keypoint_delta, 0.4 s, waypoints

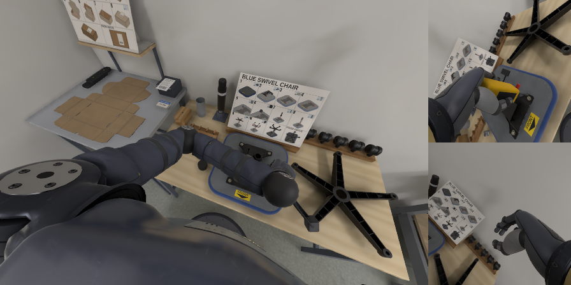R 523 196 222, 1 94 34, 2 -34 94, 17, tips 15 31 124, 23 62 125, 6 63 125, -10 40 66, -21 39 60. L 215 509 168, -11 98 16, -80 1 -60, 33, tips 29 -24 123, 19 -74 126, 4 -68 125, -12 -61 120, -28 -67 109. Base. Head 21 57. Camera 729, 0 84 55, 100 0 0

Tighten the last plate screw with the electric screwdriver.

R500500500500501496500498504t500500500i500500500m500500500r500500500l500500500 L495477500513499513492500492t497458481i501529491m501512495r500500500l500500500 B500500500 E499500
